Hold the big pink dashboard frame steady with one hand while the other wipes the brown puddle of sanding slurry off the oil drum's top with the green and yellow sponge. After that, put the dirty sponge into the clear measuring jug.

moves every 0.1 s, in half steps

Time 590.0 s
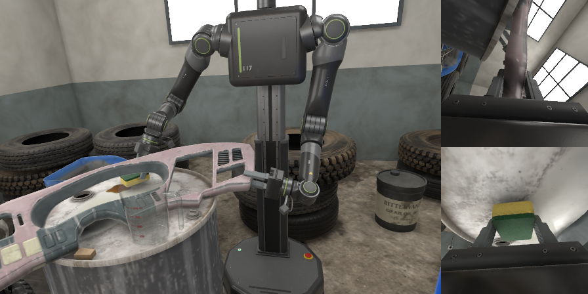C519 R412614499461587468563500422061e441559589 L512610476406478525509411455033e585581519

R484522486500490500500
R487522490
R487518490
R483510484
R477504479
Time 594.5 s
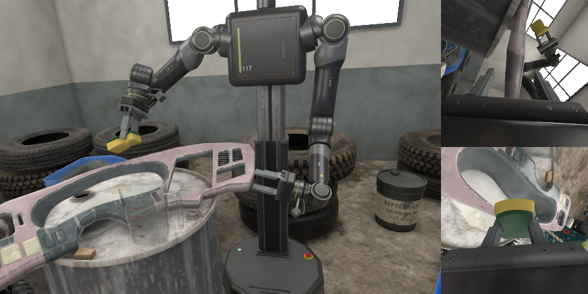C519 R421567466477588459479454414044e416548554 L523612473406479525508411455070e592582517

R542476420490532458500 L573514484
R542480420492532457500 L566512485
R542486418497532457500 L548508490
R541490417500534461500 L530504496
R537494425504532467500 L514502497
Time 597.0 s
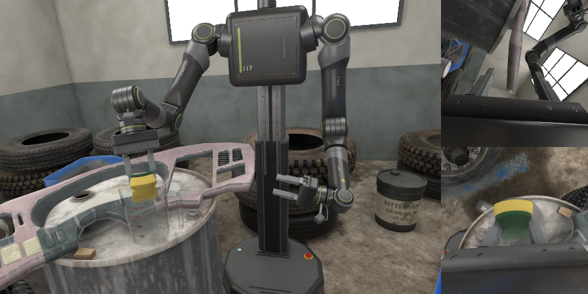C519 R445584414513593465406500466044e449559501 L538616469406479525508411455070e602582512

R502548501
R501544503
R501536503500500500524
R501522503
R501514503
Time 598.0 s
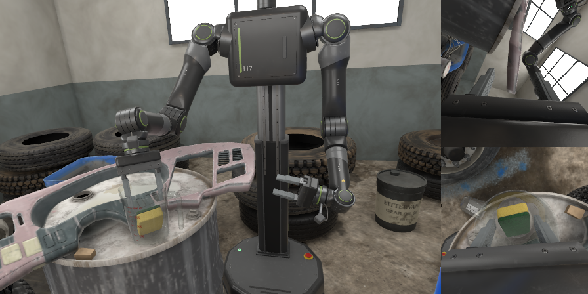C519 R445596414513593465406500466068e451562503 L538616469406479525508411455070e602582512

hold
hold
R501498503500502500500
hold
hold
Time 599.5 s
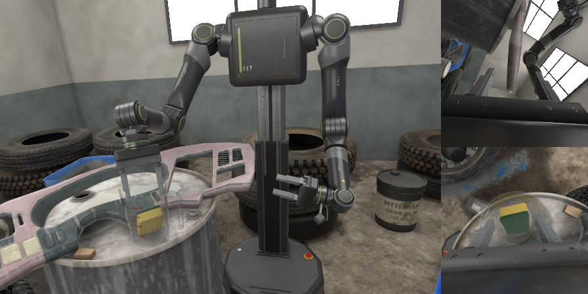C519 R445591414513593465406500466073e450561503 L538616469406479525508411455070e602582512

R504436506500500500537
R508426521
R514424539
R517426551
R519432556500500500500
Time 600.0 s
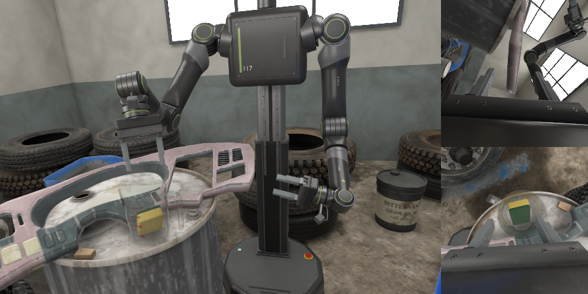C519 R447571421513593465406500466081e445558503 L538616469406479525508411455070e602582512

R514448548
R511468531
R507484514
hold
hold
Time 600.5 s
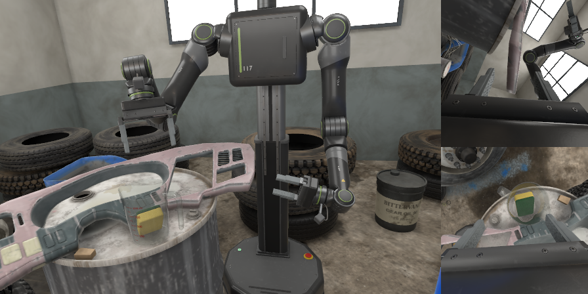C519 R449564428513593465406500466110e442558505 L538616469406479525508411455070e602582512

hold
hold
hold
hold
hold
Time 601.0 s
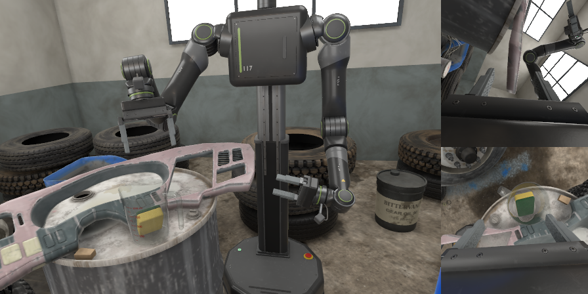C519 R449564428513593465406500466110e442557505 L538616469406479525508411455070e602582512

hold
hold
hold
hold
hold
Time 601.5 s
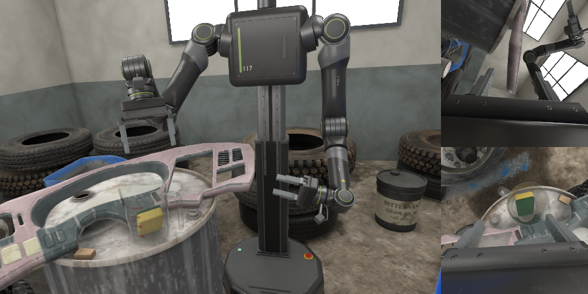C519 R449564428513593465406500466110e442557505 L538616469406479525508411455070e602582512

hold
hold
hold
hold
hold
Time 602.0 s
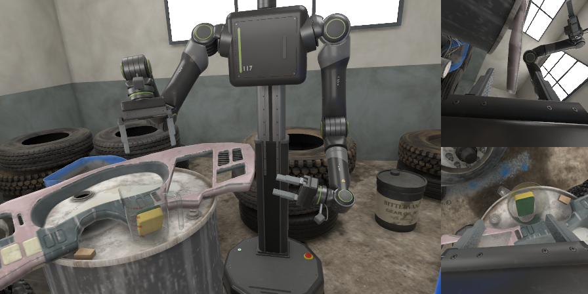C519 R449564428513593465406500466110e442557505 L538616469406479525508411455070e602582512

done
